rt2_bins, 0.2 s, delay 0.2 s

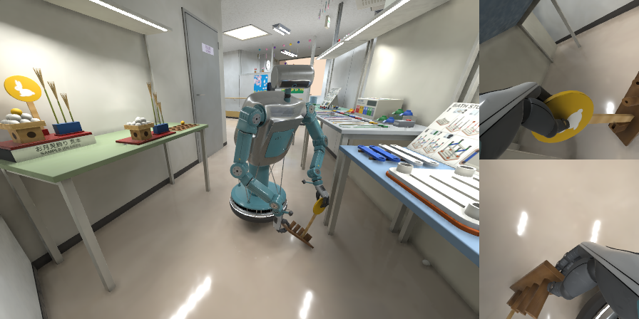R 392 -116 243, 16 75 -64, -14 -63 -77, 17, tips 15 31 125, 21 63 125, 4 63 125. L 441 168 312, 4 -5 -100, -98 18 -5, 3, tips 16 -37 124, 21 -55 125, 5 -55 125. Base. Camera 911 -845 1036, -75 55 -37, 59 81 -1

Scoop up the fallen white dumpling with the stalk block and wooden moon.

0 128 128 127 128 128 128 210 128 128 128 128 128 128 129 128 128 128 128 128 128 128 128 255 128 128 128 128 128 128 128 128 128 128 128 128
